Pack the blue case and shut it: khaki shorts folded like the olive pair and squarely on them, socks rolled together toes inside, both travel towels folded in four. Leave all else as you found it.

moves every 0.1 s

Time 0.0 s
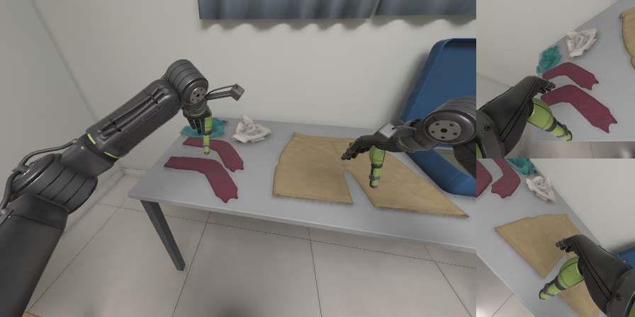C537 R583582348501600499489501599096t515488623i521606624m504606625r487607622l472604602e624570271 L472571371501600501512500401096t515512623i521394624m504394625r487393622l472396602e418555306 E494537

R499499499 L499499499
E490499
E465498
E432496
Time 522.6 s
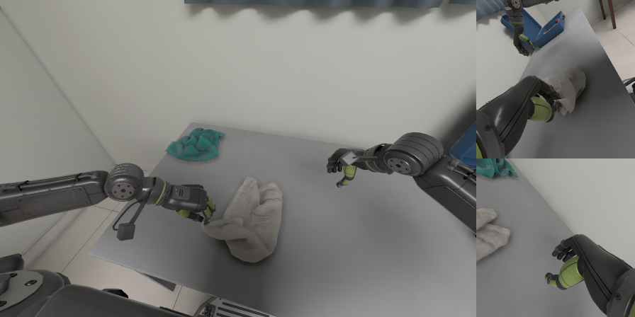C545 R573608340500600500493500600040t515520624i521574625m504575625r488575622l472577609e621578258 L470619311518598502402518488000t516455622i524443626m504444624r488449622l472447609e371565279 E513545

R494501501500497500500t500501500r500499500 L478519502
R493501502500497500500i500499500m500499500 L479518502500500502500
R491502502500496500500m499500500l501499500 L481517502500499502500
R489503503501496500500t500505500i500497500m500499500 L485513501499499502500
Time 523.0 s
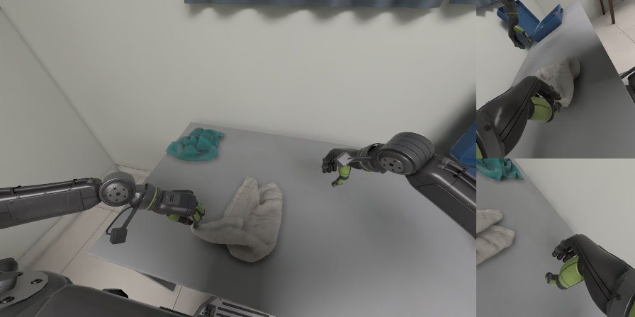C545 R570609341500600500488500599038t515521624i521573625m504574625r488574622l472576609e620579260 L462627312515599502402515487000t516455622i524443626m504444624r488449622l472447609e369561274 E513545

R489503503501496500500t500501500i501500500r500499500l500499500 L488509501
R488503503500496500500i501500500m500499500e496500508 L492505501500500501500t502484493i496513495m500505498r499498500l500498500
R487504504500496500500m500499500l500499500 L495503500t500500499i497503498m500499500r499493500l500494500
R487504504500497500500i500499500 L497503500t500512502i498496500m500494501r500489500l500490500
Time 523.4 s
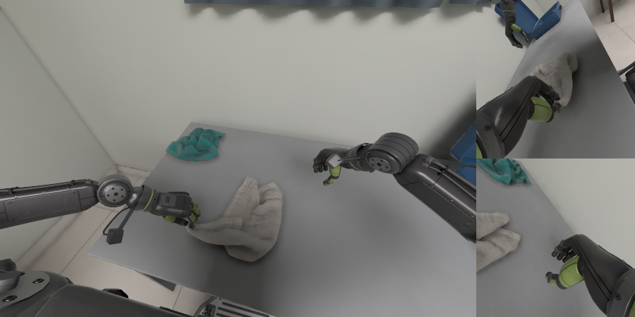C545 R564611343500600500482500598036t515522624i521573625m504573625r488573622l472575609e618580263 L459630313514599501402514487000t515457622i521442626m504443625r487445622l472443609e369560273 E513545

R487505504500497500500r500499500 L497502500t500513502
R486504504500496500500m500499500 L497502499t500517502i500491500m500491501r500491500l500493500
R486504504500496500500m499500500l500499500 L497502499t500508501i500495500m500495500r500495500l501494500
R486505504500496501500t500505500i500498500m500499500 L498501500t500507500i500493500m500493500r500493500l501492500
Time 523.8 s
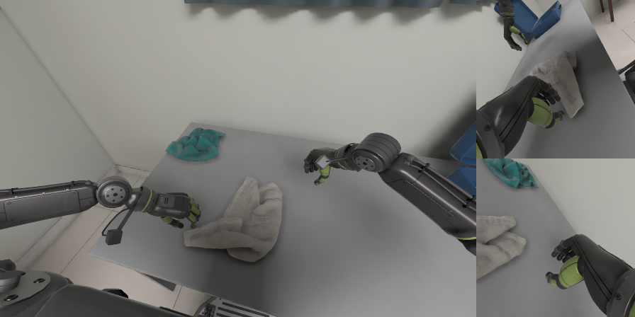C545 R558613346500600500477501597035t515522624i521572625m504572625r488572622l472574609e615582267 L457631313514599501402514487022t515472624i521435626m504435625r487434622l473434609e369559273 E513545

R486505504501496501500t501500500i499500500m501500500r500499500 L498500500
R485505503501496500500t500505499i500497500m500498500 L497499500500499500500t500506500i500494500m500494500r500494500l500493500
R485505503500496500500t499500500i500499500m499500500l500499500 L496498500500498501500
R486506504500496500500t500499500m500499500 L495492503500495501500i500497500r500497500
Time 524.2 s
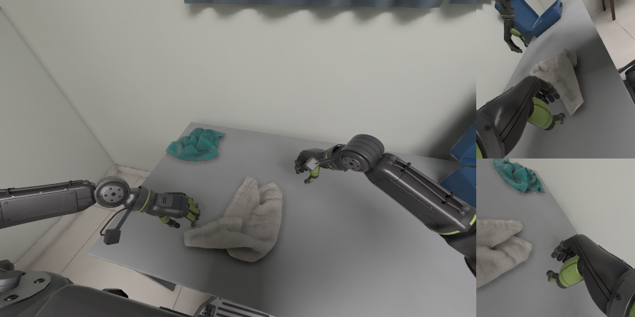C545 R552616348500600500471500596031t515525624i521570625m504571625r488571622l472574609e611584270 L456631313513599501402513485034t515478624i521428626m504428625r487428622l473426610e369558272 E513545

R487505503500496500500t500499500r500499500 L495484506500493502500t500502500i500498500m500498500l500498500
R488505502500496500500t500499500 L495478508500492502500
R489505502501497500500l500499500 L495474510499492502500i500499500r500499500
R490505502501497500500m500499500 L495472512499492502500t500501500
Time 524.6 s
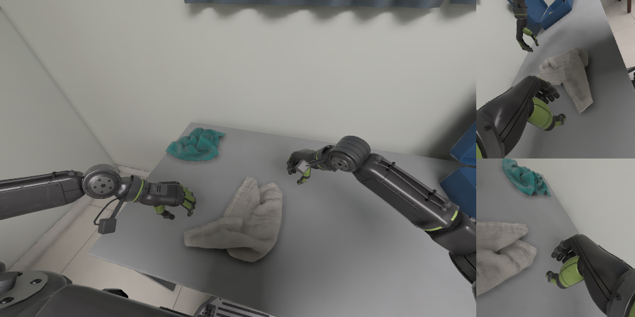C545 R547618349500600500466500594032t515524624i521570625m504571625r488571622l472573609e608586273 L453623317511599502404511474037t515479624i521427626m504427625r487427622l473424610e368554269 E513545

R490505502500497500500 L497473513500492502500t500502500i500499500m500499500r500498500l500499500
R490505502500497500500 L499477515500492502500
R490506501500498500500 L500482516500491503500t500501500r500500499
R490506501500498500500 L503488516499490502500t500499500
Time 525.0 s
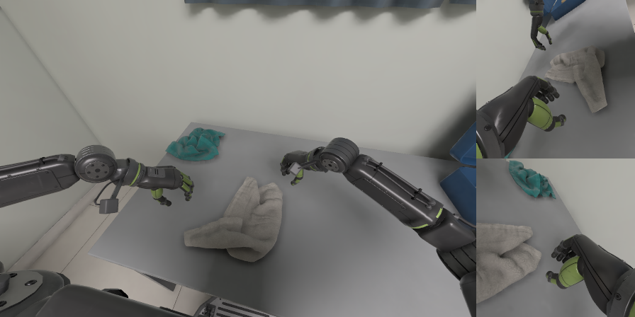C545 R542621350501600500462501592031t515524624i521570625m504570625r488571622l472572609e605587276 L452613324506600503408507460040t515481624i521426626m504426625r487426621l473424610e368553269 E513545

R491506501 L505493516499488501500i500502500m500501500r500501500l500501500
R492506501500499501500t500504500i500498500m500499500 L505495518499487502500i500501500
R491507501500499501500t500499500i499500500m500501500 L506496520499487502500i500501500r500501500l500502500
R492507501500498500500t500499500i499500500m499500500 L506496522500487501500t500495499i500503499m500502499
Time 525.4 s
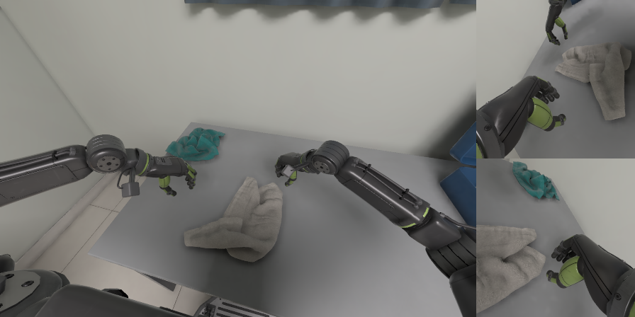C545 R537625351500600499460501592030t515525624i521569625m504570625r488571622l472572609e603589277 L454611333504600502418504444037t515480624i521427626m504427625r487426621l473425610e370559275 E513545

R492507501t500499500i500501500 L506496523500487501500t500499500i500501500m500501500r500502500
R492508501501499500500i501500500 L507497524499488502500t500495500i500503500m500501500e510513522
R492508500501499500500r500499500 L508497526499488502500t500501500i500499500m500499500r500502500l500501500e514516525
R493508500500498500500m501500500 L508497527499487502500t500494499i500503499m500502499r500501500e514515524
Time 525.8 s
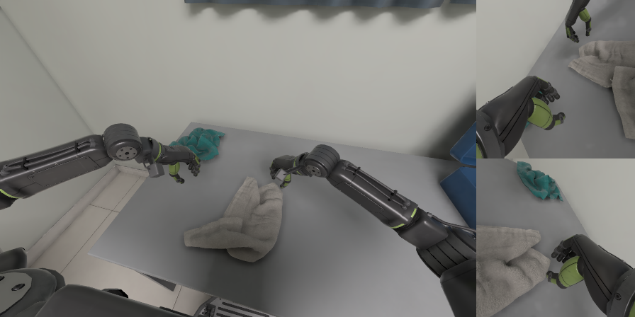C545 R534629352500600500458500591031t515524624i521570625m503570625r488570622l472572609e600591278 L457610344502600500430502429033t515476624i521429625m504428625r487429622l472426610e374565284 E513545

R493507501 L507499526499488502500t500501500i500501500m499500500l500501500
R495506501 L506499522500491501500t500496500i500503500m500501500
R497503500 L504499515500493501500t500502501i500498501m500499501
R498501499500499501500 L502498507i500499500m500501500
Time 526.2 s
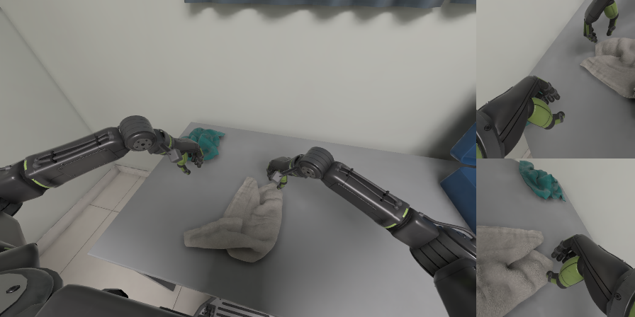C545 R532631352501600500457501590031t515524624i521570625m504570625r488570622l472572609e598592279 L458610352501600499439500421029t515474624i521431625m504428625r487429622l472427610e380570292 E513545

Lt500503500
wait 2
L501499499
hold
R502499499 L502499499
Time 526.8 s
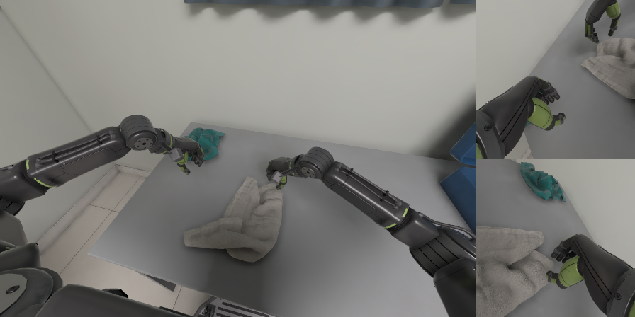C545 R531631352500600500456500590031t515524624i521570625m504570625r488570622l472572609e598593279 L458610353500600500440500420032t515477624i521430625m504429625r487429622l472427610e380570293 E513545

hold
L502498499
hold
R501499499 L501499499
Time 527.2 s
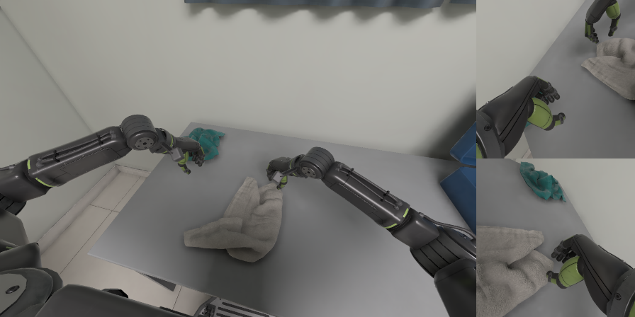C545 R532631352500600500456500590031t515524624i521570625m504570625r488570622l472572609e598592279 L459610353500600500440500420032t515477624i521430625m504429625r487429622l472427610e380571293 E513545

hold
R501500499
R501502498
R501506498
R501508497
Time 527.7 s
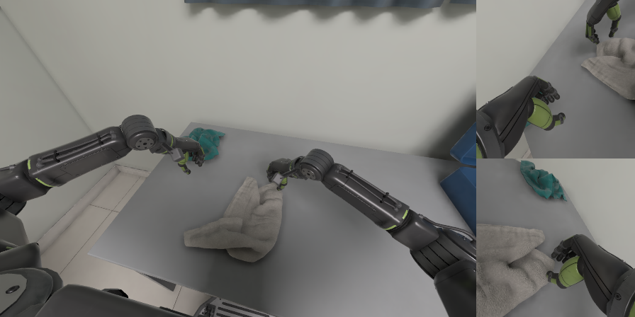C545 R532633352500600499456500590031t515524624i521570625m504570625r488570622l472572609e598593278 L459610353500600500439500420032t515477624i521430625m504429625r487429622l472427610e380571293 E513545

R500510497501500500500
R501510498
R501510498
R501510497
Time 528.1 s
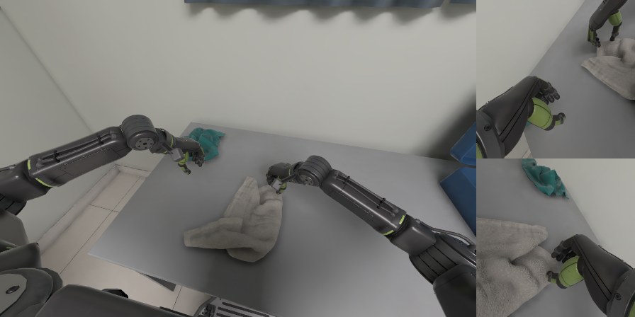C545 R532638351500600500456500590031t515524624i521570625m504570625r488570622l472572609e598595277 L459610353500600500439500420032t515477624i521430625m504429625r487429622l472427610e380571293 E513545

R501509497
R501507498e500500500
R501504499
hold
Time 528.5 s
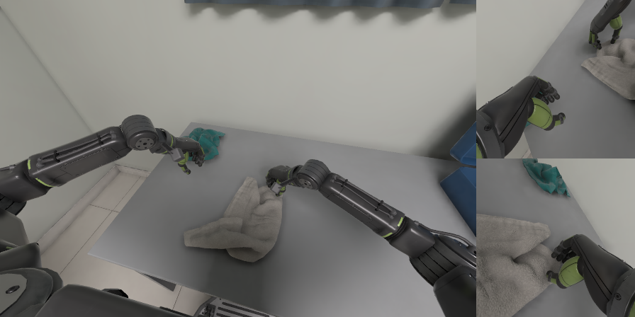C545 R532641351500600500456500590030t515525624i521570625m504570625r488570622l472572609e598596276 L459610353500600500439500420032t515477624i521430625m504429625r487429622l472427610e380571293 E513545

hold
R501501499
Rt500500501
hold
R501501499
R501502499t499499500
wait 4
R501502499
hold
hold
R501502498
Rt498499500
R501502499500500499500
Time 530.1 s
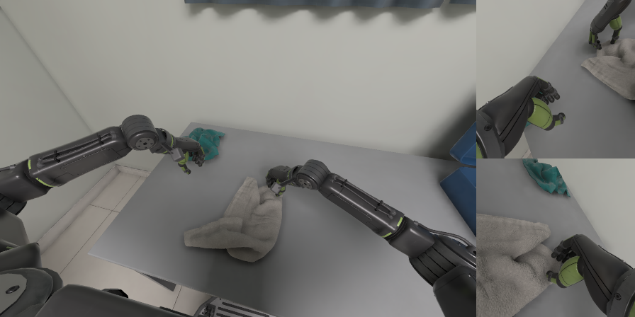C545 R532641351500600500456500590030t515524624i521570625m504570625r488570622l472572609e598596276 L459610354500600500439500420032t515477624i521430625m504429625r487429622l472427610e381571293 E513545

R501503499
R501503499499500500500
R501502499499500500500
R502502499
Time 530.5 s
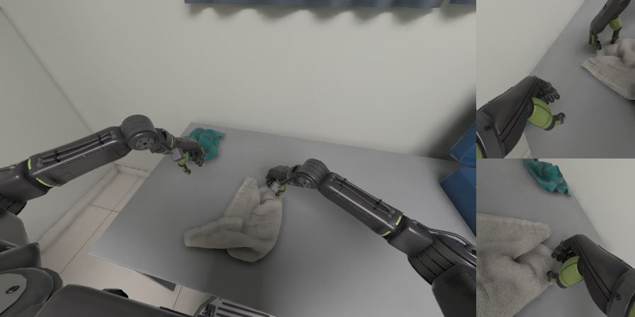C545 R532641351500600499456501590030t515524624i521570625m504570625r488570622l472572609e598596277 L459610354500600500439500420032t515477624i521430625m504429625r487429622l472427610e381571293 E513545

Rt500504499i500498500m500499500r500495500l500494500
Rt501514497i499493498m500497499
Rt502523493i499489497m500494498
R501502499500500500500t502522493i499489497m500494498r500498500
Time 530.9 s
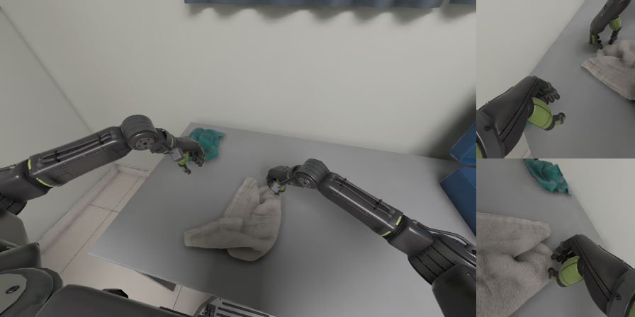C545 R532641351501600499456501590020t515531623i521565624m504568624r488565622l472567609e598596277 L459610354500600500439500420032t515477624i521430625m504429625r487429622l472427610e381571293 E513545

R500502499t502517494i500491498m500494499r500498500l500498500
Rt501508498i500494499r500497500l500497500
R500502499t500503500i500495499r500497500l500496500
Rt499498502i500497500m500499501r500497500l500496500
